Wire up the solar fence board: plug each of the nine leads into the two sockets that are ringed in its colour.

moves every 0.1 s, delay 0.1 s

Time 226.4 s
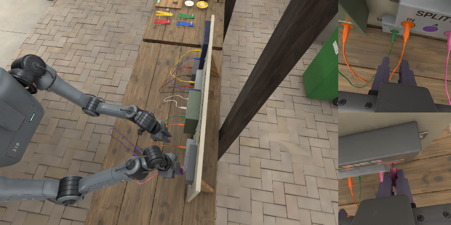C561 R513737303549587493485500401011e404715281 L500759352550586492485500401021e397742392

L501499500
hold
R503499499
R507498498
R511497497499500498500
R512496497499500497500
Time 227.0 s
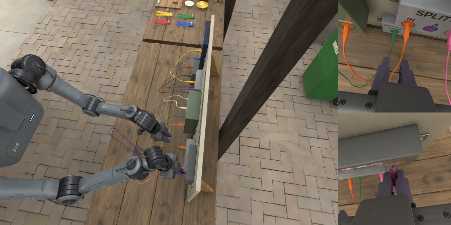C561 R514737303548587492485499401011e405714281 L500759352550587492485500401021e397742392

R513495497500501496500
R514494497
R512494497
R512494497
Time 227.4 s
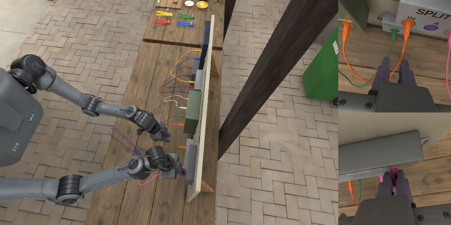C561 R516737303548587492484500401011e406712282 L499759352549587492485500401021e397742392

hold
R512494497
R512494497
hold
hold
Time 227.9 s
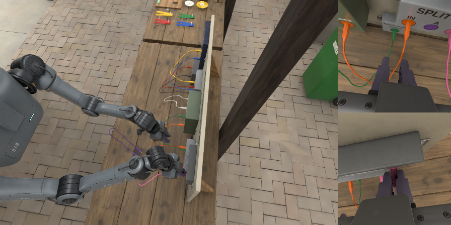C561 R516737303548587492484500401011e407711282 L500759352549587492485500401021e397742392

R507497498500500497500
R503499498
R500500499500500498500
R499500499
